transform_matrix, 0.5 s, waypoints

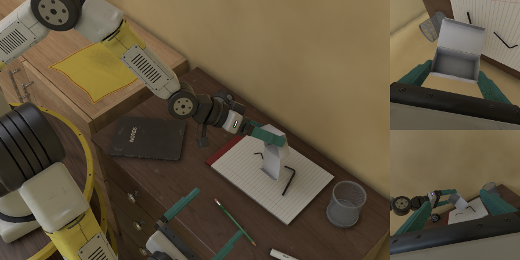R 378 -515 271, 96 26 -7, 22 -92 -32, 110. L 672 -353 166, 70 -50 -50, 22 83 -52, 99. Camera 59 -948 1165, 35 55 -76, 83 -56 -2
right matrix: 0.148 0.225 0.963 0.378 -0.289 -0.922 0.259 -0.515 0.946 -0.316 -0.071 0.271; gripper: 0.110
left matrix: -0.677 0.217 0.704 0.672 -0.255 0.827 -0.500 -0.353 -0.690 -0.518 -0.505 0.166; gripper: 0.099

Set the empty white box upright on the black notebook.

right matrix: 0.147 0.224 0.964 0.378 -0.288 -0.922 0.258 -0.515 0.946 -0.315 -0.071 0.271
left matrix: -0.856 -0.244 0.456 0.611 -0.482 0.697 -0.531 -0.259 -0.188 -0.675 -0.714 0.161; gripper: 0.096
